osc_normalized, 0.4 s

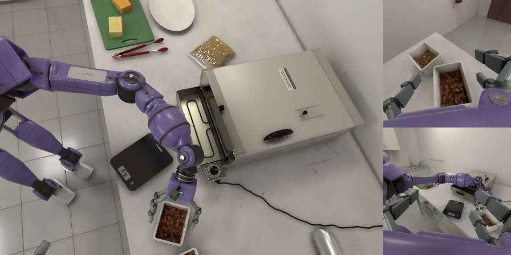R 488 -143 402, 0 99 -17, 98 -4 -22, 128. L 788 43 140, 20 -79 -59, -97 -24 0, 128. Camera 787 -14 1068, -11 40 -91, 88 47 10

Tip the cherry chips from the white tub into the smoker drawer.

[0.000, 0.001, 0.000, 0.000, 0.000, 0.000, -1.00, -0.003, 0.009, -0.028, 0.000, 0.000, 0.000, -1.00]
